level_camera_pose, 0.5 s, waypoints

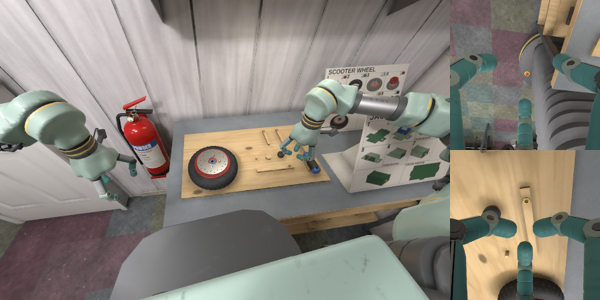R 264 466 377, -1 100 0, -51 0 -86, 21, tips 0 -19 132, 16 9 133, -16 9 133. L -315 415 229, 0 100 1, 70 0 71, 70, tips 0 43 147, 37 -21 147, -37 -21 147. Base. Head -13 49. Camera 564, 0 76 65, 100 0 0
R566616344499600500449500414021t500500500i500500500m500500500 L421604307500600501570500571070t500500500i500500500m500500500 B500500500 E500500

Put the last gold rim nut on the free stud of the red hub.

R568636344500600500461500408022t500500501i501499500
